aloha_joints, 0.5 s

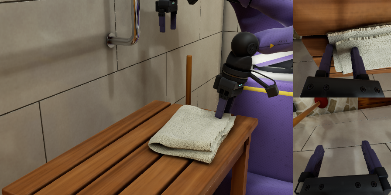R joints 109 3 -80 96 -92 100 -88, 370 72 644, 0 0 -100, 0 100 0, 68. L joints -43 -10 64 133 57 -75 -57, 66 342 478, 21 10 -97, 11 99 12, 32. Torso joints 18. Camera -207 1156 808, 50 -80 -32, -85 -52 -2
[-0.752, -0.174, 1.109, 2.329, 0.997, -1.303, -1.003, 0.47, 1.897, 0.045, -1.391, 1.667, -1.613, 1.753, -1.529, 1.00, 0.018]

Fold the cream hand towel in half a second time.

[-0.753, -0.174, 1.109, 2.330, 0.995, -1.305, -1.000, 0.33, 1.897, 0.045, -1.391, 1.667, -1.613, 1.753, -1.529, 1.00, 0.018]
